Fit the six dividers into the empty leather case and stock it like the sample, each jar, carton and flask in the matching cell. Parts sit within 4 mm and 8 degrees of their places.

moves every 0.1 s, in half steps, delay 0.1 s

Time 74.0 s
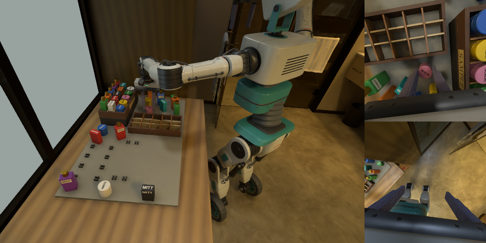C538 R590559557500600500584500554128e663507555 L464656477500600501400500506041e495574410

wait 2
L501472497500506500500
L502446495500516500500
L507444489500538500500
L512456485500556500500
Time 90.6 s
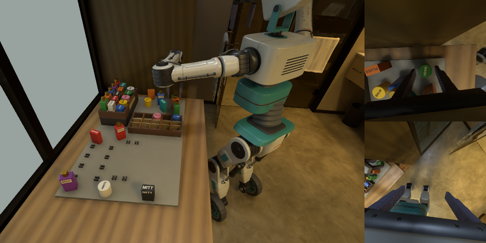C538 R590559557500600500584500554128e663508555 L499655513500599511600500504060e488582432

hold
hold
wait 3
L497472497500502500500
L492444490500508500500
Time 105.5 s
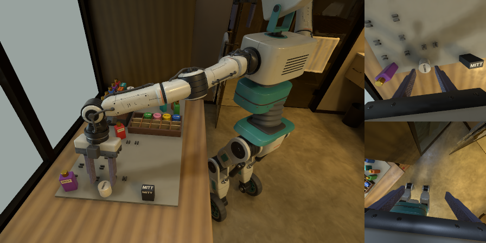C538 R590559557500600500584500554128e663508555 L441649352498598479599500490059e513569388

hold
L500514500
L499528498
L498528501
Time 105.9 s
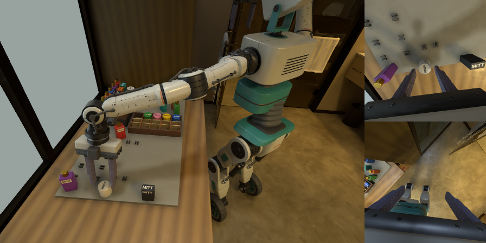C538 R590559557500600500584500554128e663508555 L441652352498598478599500490059e513570388

L498520501
L498510501
hold
hold
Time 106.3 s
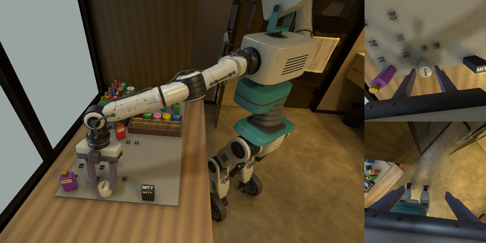C538 R590559557500600500584500554128e663508555 L440655352498598478599500490059e512572389

L500500500500500500479
hold
hold
hold
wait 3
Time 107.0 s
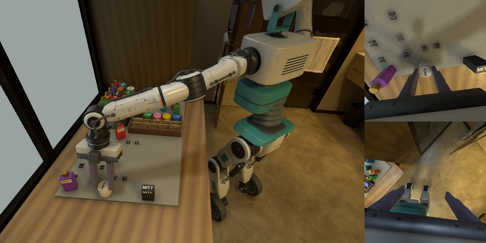C538 R590559557500600500584500554128e663508555 L440655352498598478599500490041e512572389

hold
L502476512500496500500
L504454530500488500500
L510450564500472500500
L514460597500456500500
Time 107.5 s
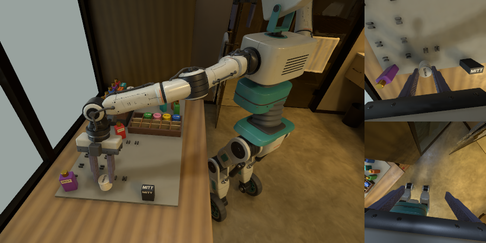C538 R590559557500600500584500554128e663507555 L441649357499598478600500497041e513569387

L513466612502450499500
L514470616502448499500
L515472618501448497500
L515472618501448497500e477506519
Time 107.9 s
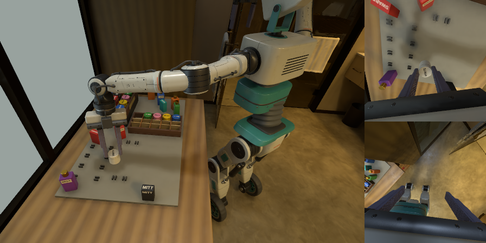C538 R590559557500600500584500554128e663507555 L445640384508598479592501538041e513564388

L513472619502448499500e475516520
L513470619502448499500e471512525
L514470621502448499500e467508531
L515476620501448497500e467512533
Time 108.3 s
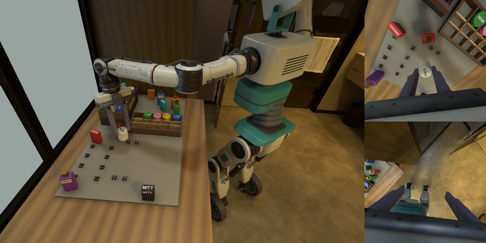C538 R590559557500600500584500554128e663508555 L447634407514598484574500567041e509566391

L513488619502448499500e464516536
L512502621502448499500
L514514621500448500500
L513524619500448500500
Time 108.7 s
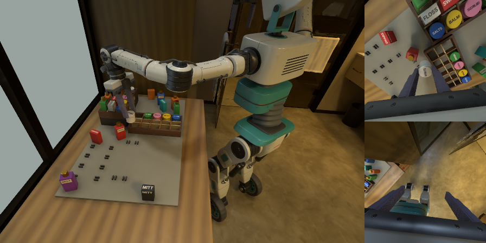C538 R590559557500600500584500554128e663508555 L451633437520598492538500593041e500570402

L511530613502450499500
L509532601502454499500
L506534564500470500500
L503534526500488500500
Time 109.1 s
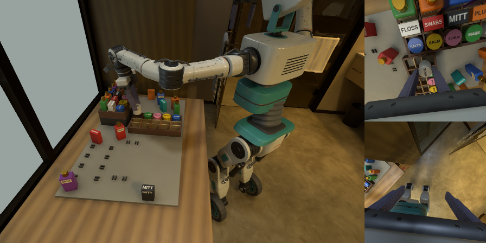C538 R590559557500600500584500554128e663508555 L453641458522598498507501600041e495573410

L500522506503496501500
hold
hold
hold
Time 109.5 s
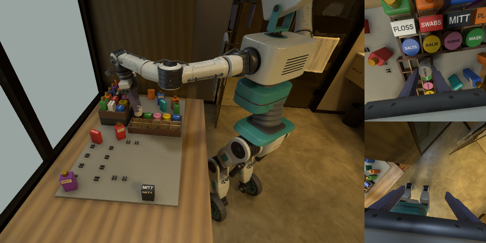C538 R590559557500600500584500554128e663508555 L453643459522598499505500600041e495573410

L500502500
L501504502
L501510502
L500514500
L499520498
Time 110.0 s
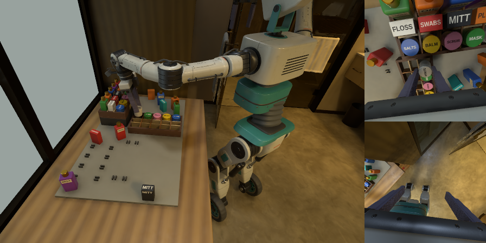C538 R590559557500600500584500554128e663508555 L453645459522598499506500600041e495573410

L500526500
L500528500498500501500
L500524500
L500520500500500500500
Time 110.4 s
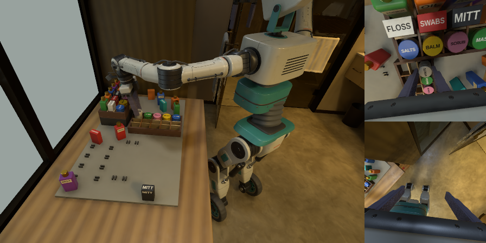C538 R590559557500600500584500554128e663508555 L453651459521598498506500600041e494574411

L500514500
hold
hold
L500500500
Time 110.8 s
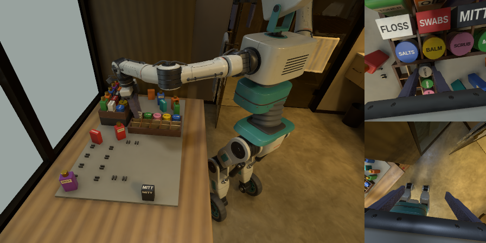C538 R590559557500600500584500554128e663508555 L453653459522598499506500600041e494574411

hold
L500500500500500500510
hold
hold
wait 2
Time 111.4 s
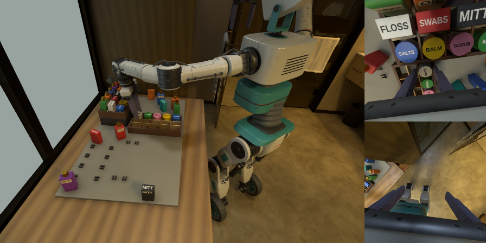C538 R590559557500600500584500554128e663508555 L453653459522598499506500600051e494574411

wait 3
L501472508501506502500
L504448522502514506503
L508454552503534514500
L510472581503554520500
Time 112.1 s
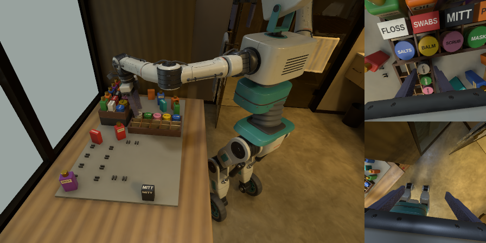C538 R590559557500600500584500554128e663508555 L453647461519598499511499599051e494574411

L512482598506562523500
L512486600511564524500
L512488600514564521500
L516490603518564519504
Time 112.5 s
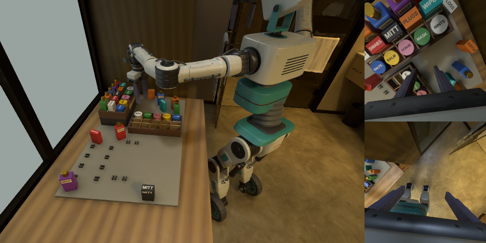C538 R590559557500600500584500554128e663508555 L456642484499600500558500581054e491576418

L517492607521564516500e489498523
L518494604522562513500e490498527
L518498602521560512500e491506529
L519508593520556510500e493516528
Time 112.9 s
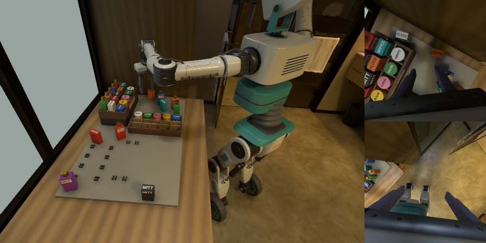C538 R590559557500600500584500554128e663508555 L459640504492599515587500550058e489576423

L513516565517540507500e497512514
L508522533510520503500
L502512512504508501500
L501504502
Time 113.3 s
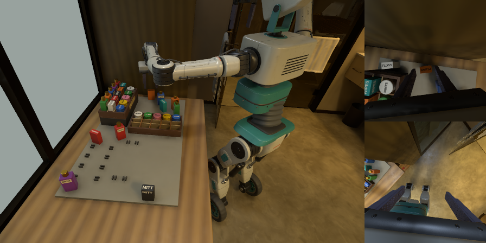C538 R590559557500600500584500554128e663508555 L462643519493596528598501521058e488578428

hold
hold
L499518498500496500500
L499534498
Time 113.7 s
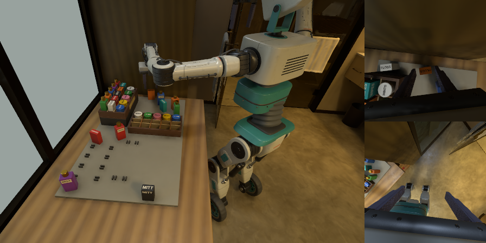C538 R590559557500600500584500554128e663508555 L463644519494595529598500520058e488579427

L499536498499498498500
L500526500
L500514500
hold
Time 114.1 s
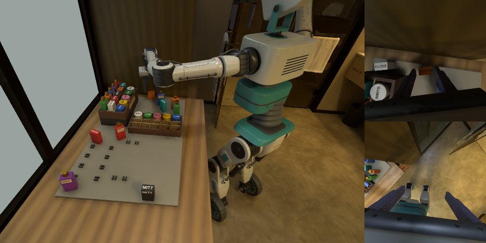C538 R590559557500600500584500554128e663508555 L462651519494596529598500522058e488580428

L500500500
L500500500500500500482
hold
hold
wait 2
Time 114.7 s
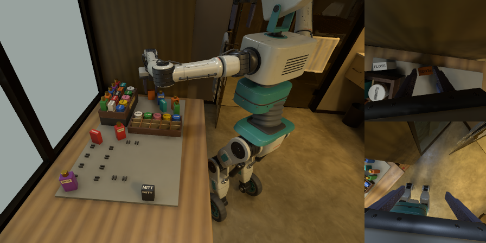C538 R590559557500600500584500554128e663508555 L462651519494596529598500522043e488580428

hold
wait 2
L501476496
L502450487501502502500
L502442453501504502500
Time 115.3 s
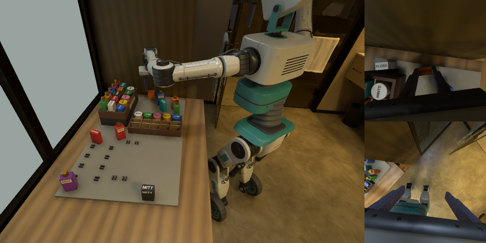C538 R590559557500600500584500554128e663508555 L462646518493595529598500522041e488579426

L503450418500508500500
L502462399499512498500
L504476392499514498500
L505482390500514500500
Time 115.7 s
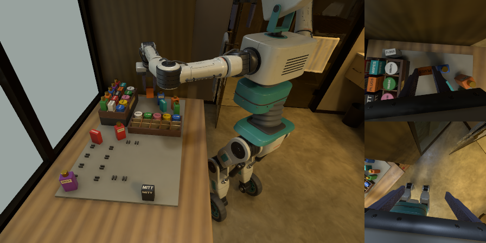C538 R590559557500600500584500554128e663508555 L463638500495595529599500515041e493574413

L505484390500512500500
L505486390499512498500
L503488390497512499500e560480436
L502492389497512499500
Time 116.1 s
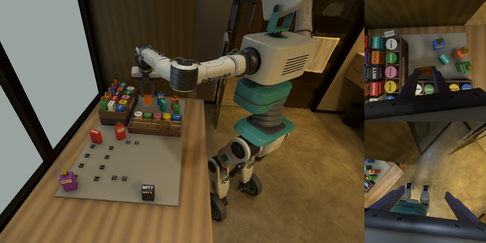C538 R590559557500600500584500554128e663508555 L464634473498595530600501504041e509565392

L503498390500514500500
L503508397500512500500
L504516411500510500500
L502526446
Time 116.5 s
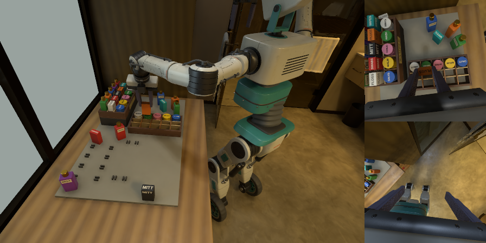C538 R590559557500600500584500554128e663507555 L465635450501595530600501495041e522562382

L500532481497502499500
L499522498
hold
hold
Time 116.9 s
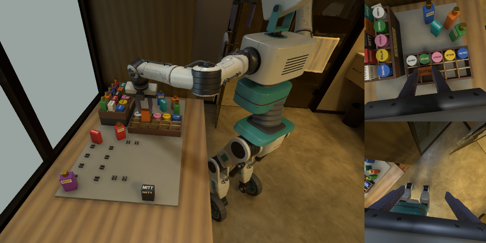C538 R590559557500600500584500554128e663507555 L465640448502596530600500495041e522562382

hold
L501502502
L499506504502502499500
L499510503
L500514500
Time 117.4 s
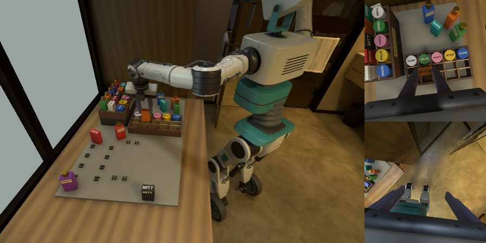C538 R590559557500600500584500554128e663507555 L465640448502595530600500494041e521562382

L500520500
L500524500
L500526500
L500526500
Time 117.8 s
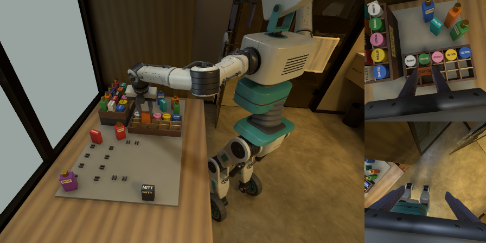C538 R590559557500600500584500554128e663507555 L465645448502595530600500494041e520563383

L500520500
L500514500
hold
hold
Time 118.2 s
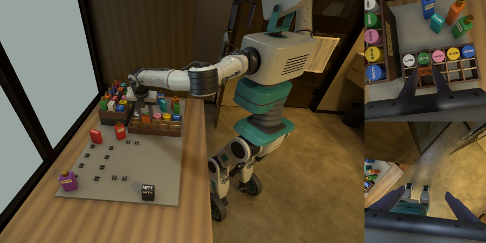C538 R590559557500600500584500554128e663507555 L465649448502595530600500494041e520563383

hold
L500500500500500500509
hold
hold
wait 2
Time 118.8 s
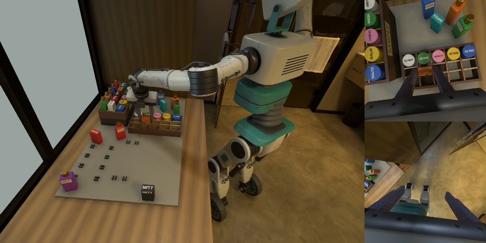C538 R590559557500600500584500554128e663507555 L465649448502595530600500494050e520563383

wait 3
L500470500
L498440505
L493428528496496501500
L485434559494492500503e466508523
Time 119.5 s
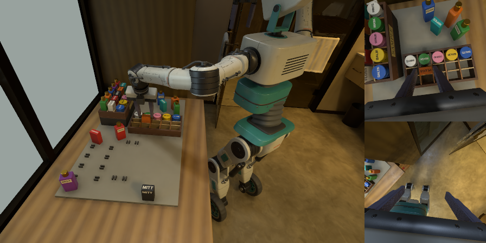C538 R590559557500600500584500554128e663507555 L464643449502595530600500494050e521562383

L477456591491488499500
L472476610491486499500
L470484617489484500500
L470484619490484501500
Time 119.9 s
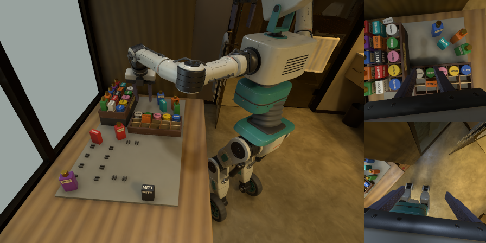C538 R590559557500600500584500554128e663508555 L460632467500597524600500502053e508565392

L470484619492486501500
L465486617491486499500
L451488611493488498503e445526632
L435492604496492499500e463514632
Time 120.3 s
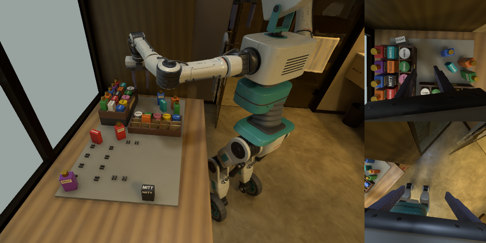C538 R590559557500600500584500554128e663508555 L453629492498599517599500514053e491575417

L425494587497496503500
L419502571499498503500
L423512557
L434530547
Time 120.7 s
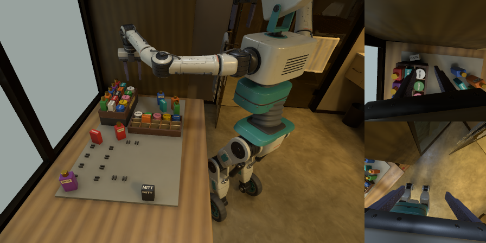C538 R590559557500600500584500554128e663507555 L438628512499599514598499518056e485576447

L450542533
L474550516
L488544502
L495522498
